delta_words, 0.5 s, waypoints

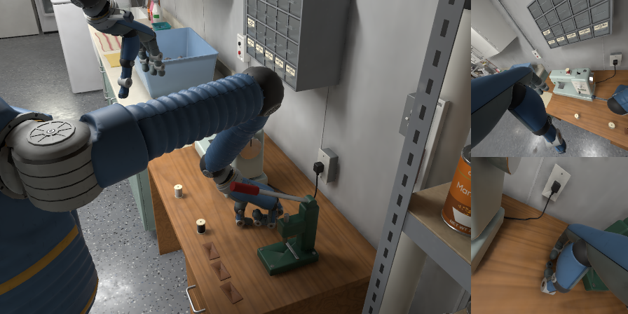R 75 988 1108, 2 100 0, 100 -2 4, 17, tips 30 45 176, 31 105 178, 10 70 119, -18 65 107. L -282 479 1181, 0 100 0, -39 0 -92, 154, tips 26 17 196, 37 -167 198, 7 -168 200, -22 -169 194. Camera 991, 0 54 84, 100 0 0

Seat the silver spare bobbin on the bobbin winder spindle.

R left 1 down 3 tipaway 0 close 6t499504500i500496501m500500500r500501500 L right 0
